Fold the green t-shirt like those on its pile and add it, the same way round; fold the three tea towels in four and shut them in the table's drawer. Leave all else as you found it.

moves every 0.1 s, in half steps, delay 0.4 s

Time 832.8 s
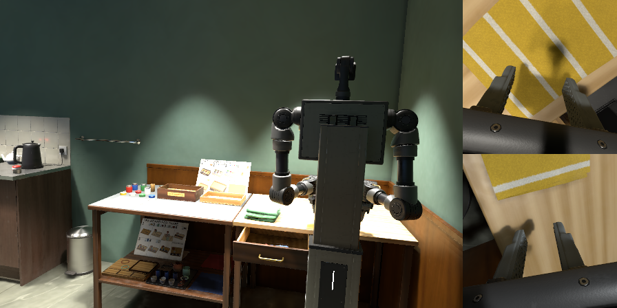C506 R687634691503591541523459589034e696591594 L635637711518596520543511411058e568592647

R511494501 L514508505498466499500
R511496501498502499500 L514508505499464496500
R511496503 L516506504501464496504
R513496503 L516508504501464498500
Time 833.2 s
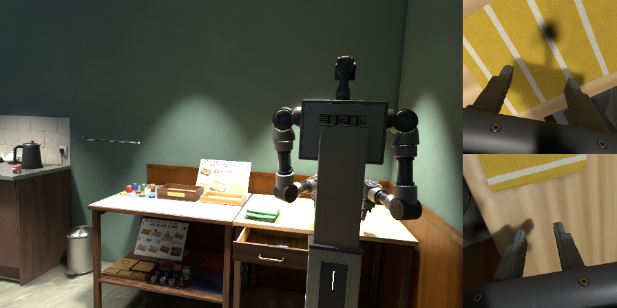C506 R690632691503592540522460589034e695591594 L639637712509599513561505421063e575591656

R511494503 L516508504501464498503
R509494502 L514508505499464498500
R509494502499500498500 L514506505499464496500
R509496502498500499500 L514506505501466496500
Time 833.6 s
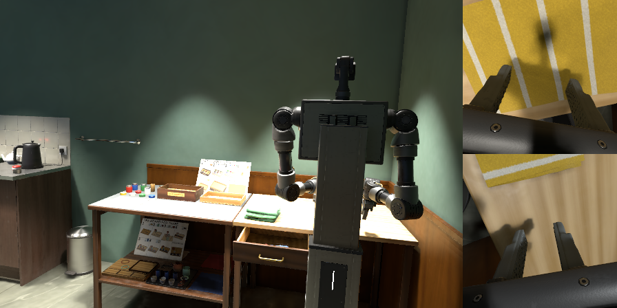C506 R692631691504592539523461589034e697591595 L641639713508599513577503436068e577590659

R511496503 L511508503501474498500
L507504502500486500500
L500500500500496500503
hold
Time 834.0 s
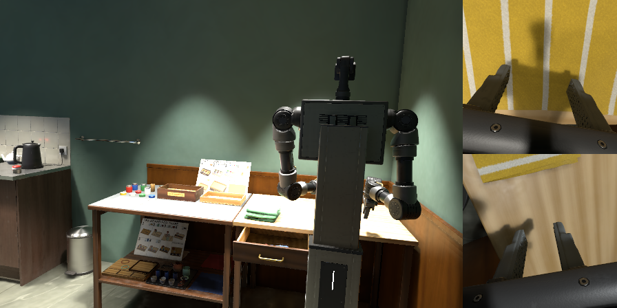C506 R694630692504592539523461589034e696591596 L645641714505599516592501462070e580589662

hold
hold
hold
hold
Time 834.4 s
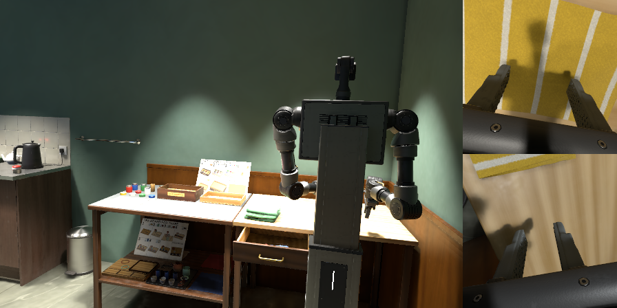C506 R696630692504592538523462590034e697591597 L646642715504599517596500473070e582588663

hold
hold
hold
Le492502500
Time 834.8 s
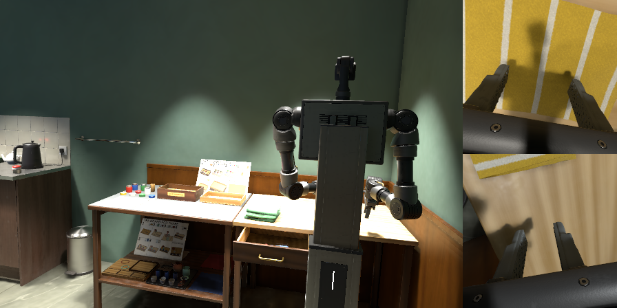C506 R696630692504592538523462590034e697591597 L646641715504598517596500473073e582588663

hold
L499506502e493502498
L501512504498498501500e499500496
L502520506
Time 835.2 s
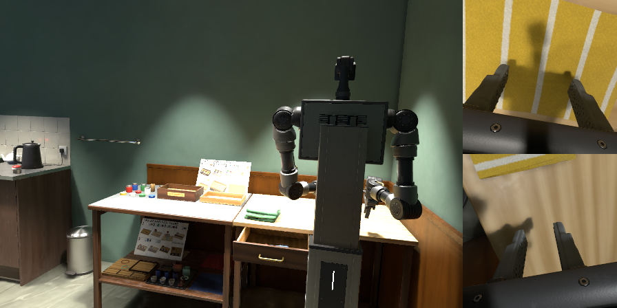C506 R696630692504592538523462590034e697591597 L646641715504598517596500473073e582588663

L503526510498496499500
L503530512496496499500
L504530509496496501500
L502526508498496501500
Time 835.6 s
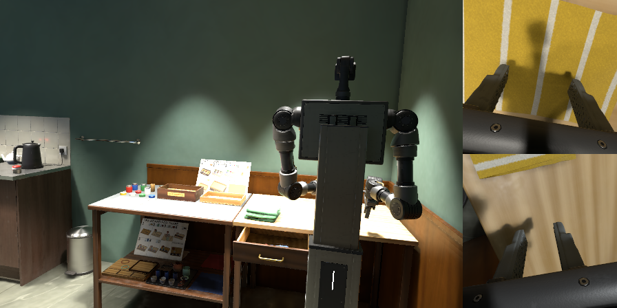C506 R696630692504592538523462590034e697591597 L646643715504599516596501474073e581589663

L502518508
L501510504
L501502502500500500500
hold
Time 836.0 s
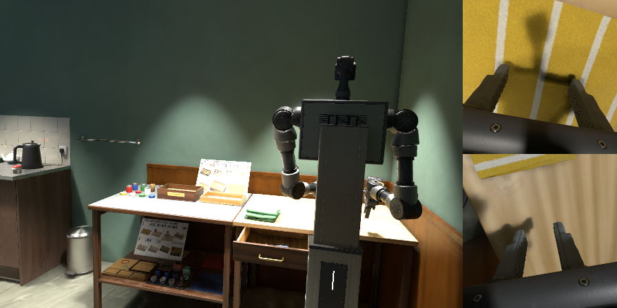C506 R696630692504592538523462590034e697591597 L647649717503599514597500476073e585588662

hold
hold
L500502500
L500506500
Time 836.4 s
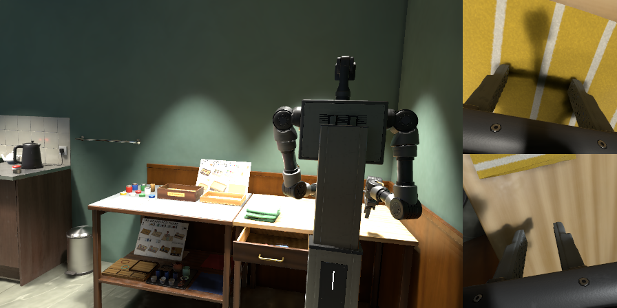C506 R696630692504592538523462590034e697591597 L647651718503599513597500477073e586588662

L500508500
L501508502
L501506502
L501506502500500500497
L500508500500500500509
L500508500500500500492
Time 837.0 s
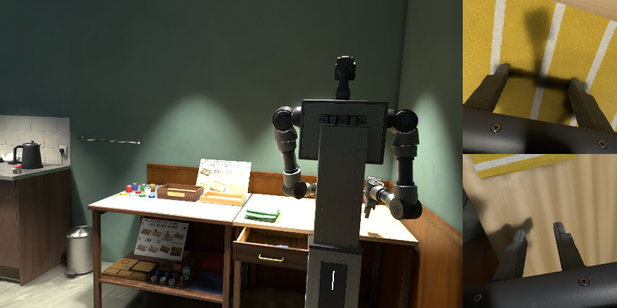C506 R696630692504592538523462590034e697591597 L647652718503599513597500477073e586588662

hold
hold
hold
L500506500
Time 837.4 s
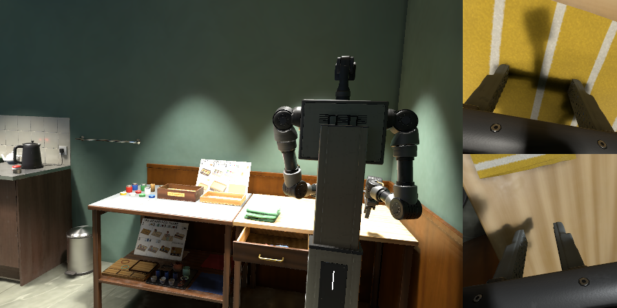C506 R696630692504592538523462590034e697591597 L647653718503599513597500477073e587587662

hold
L498508501500500500494
hold
L498506501500500500494
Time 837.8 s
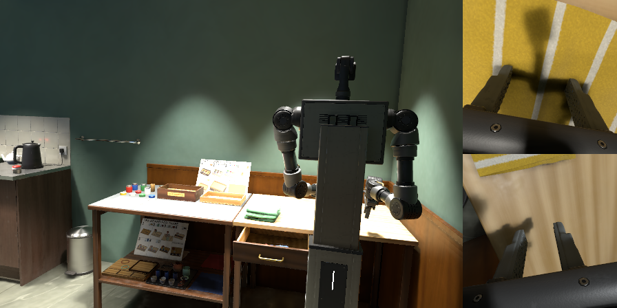C506 R696630692504592538523462590034e696591597 L647653718503599513597500477066e587587662

hold
L498508501500500500493
hold
L499508498500500500494
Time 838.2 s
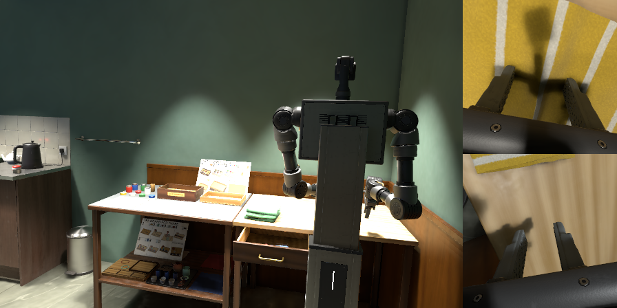C506 R696630692504592538523462590034e697591597 L647653718503599513597500477055e587587662

hold
L499508498500500500493
hold
L498508499500500500494
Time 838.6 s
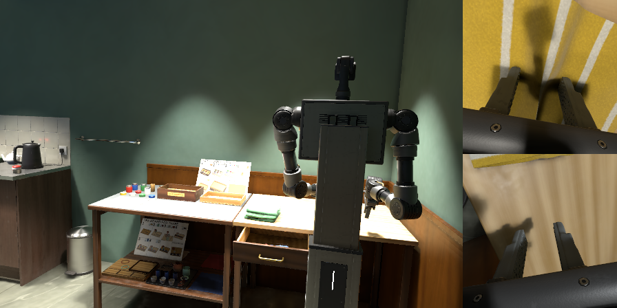C506 R696630692504592538523462590034e697591597 L647653718503599513597500477043e587587662

hold
L498508499498500501493
hold
L500508500500500500493
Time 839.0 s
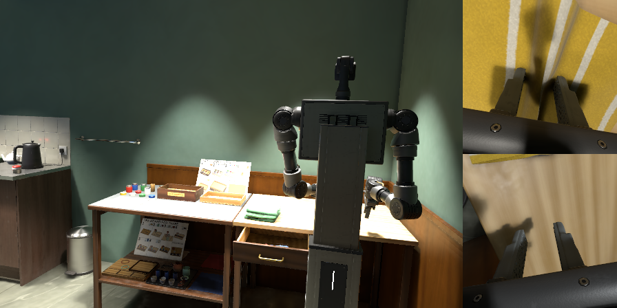C506 R696630692504592538523462590034e697591597 L647653718503599514597500477031e587587662

hold
L499506498500500500494
hold
L498508501500500500495
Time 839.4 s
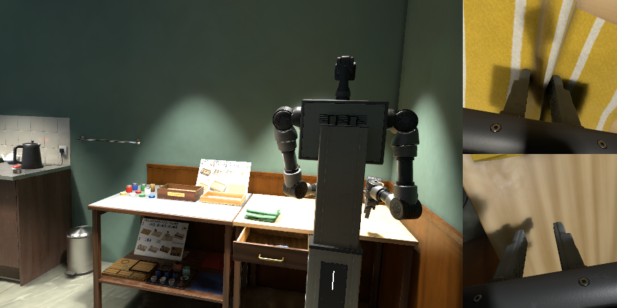C506 R696630692504592538523462590034e697591597 L647653718503599513597500477019e587587662

hold
L498508499500500500497
hold
hold
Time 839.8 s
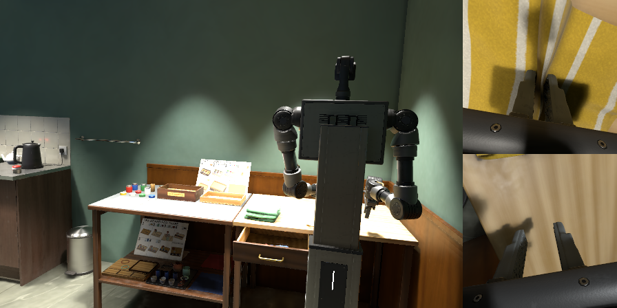C506 R696630692504592538523462590034e697591597 L648653718503599513597500477007e587587662

hold
L498508499499500502497
hold
L498508499500500500500
hold
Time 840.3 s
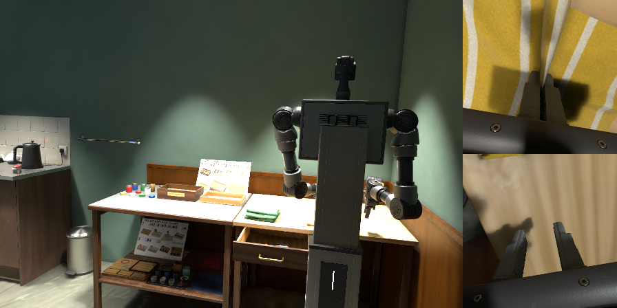C506 R696630692504592538523462590034e697591597 L648653718504599514597499477003e587587662

hold
L496502499
L496494499
L498484501
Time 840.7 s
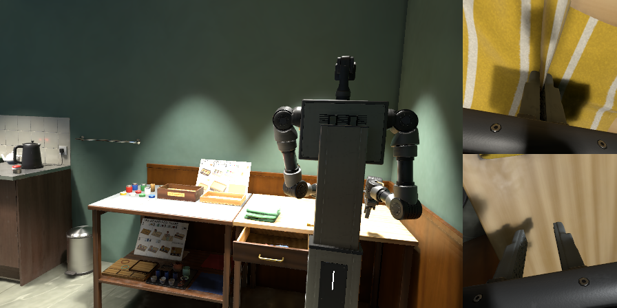C506 R696630692504592538523462590034e697591597 L648653718503599513597500477003e587587662

L498474501
L498470501
L498468501502500499500
L498470501504500499500
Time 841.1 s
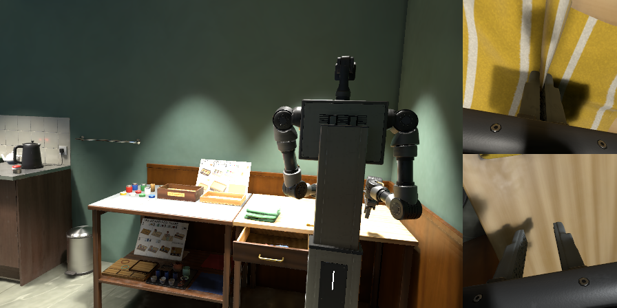C506 R696630692504592538523462590034e697591597 L647652718503599514597500477003e587588662

L498472499503500497500
L498470499503500497500
L498472499504500499500
L500478500504500499500
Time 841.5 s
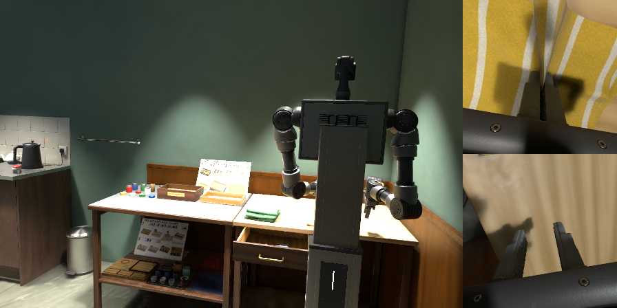C506 R696630692504592538523462590034e697591597 L647646718504599514597500477003e585588663

L500484500
hold
hold
L500500500
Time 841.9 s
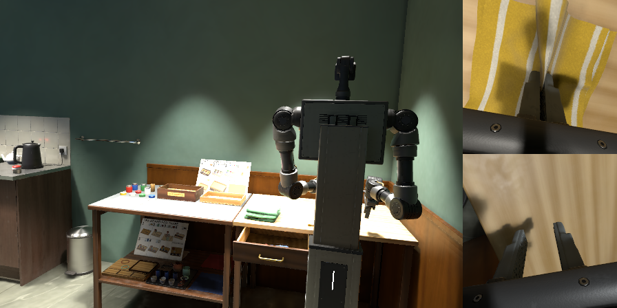C506 R696630692504592538523462590034e697591597 L646640718505598517597499477003e581588664

hold
hold
hold
hold
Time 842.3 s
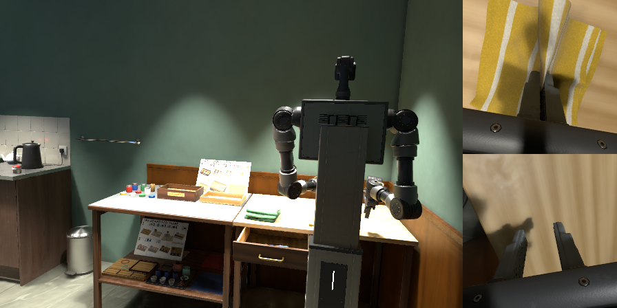C506 R696630692504592538523462590034e697591597 L646638718505598518597499477003e580588664

L500488500502500499500
L498476499506500498500
L496462499508500498500
L496456499507500496500
L496450501509500496500
L496450499510500497500
L491452498510500497500
L483454498509500496500
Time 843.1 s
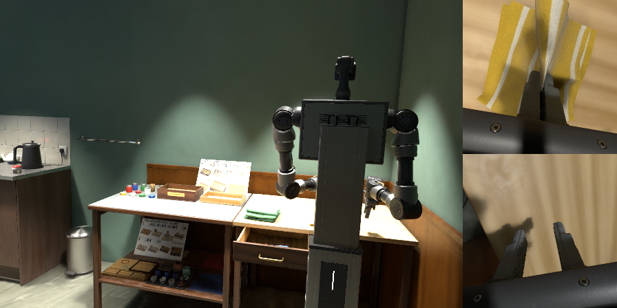C506 R696630692504592538523462590034e697591597 L646634718506598521597499477003e578588666

L478454495511500495500
L478456493511502495500
L482466496508502498500
L489478497506500498500
